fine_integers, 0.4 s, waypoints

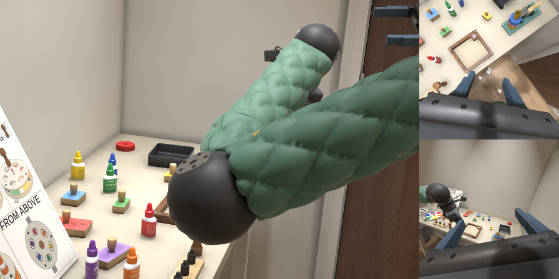R 657 -157 406, 65 75 -7, 72 -59 37, 110. L 701 125 196, 43 -3 -90, -24 -97 -9, 60. Base. Camera -174 1147 580, 69 -67 -29, -68 -73 7
65672,-15698,40628,-17025,-12071,-18872,11000,70081,12520,19563,-30094,4009,-6785,6037,0,0,0

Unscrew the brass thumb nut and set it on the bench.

65685,-15714,40625,-17008,-12084,-18873,11000,71901,8412,17978,-24583,14074,-7599,6037,1,-5,-1
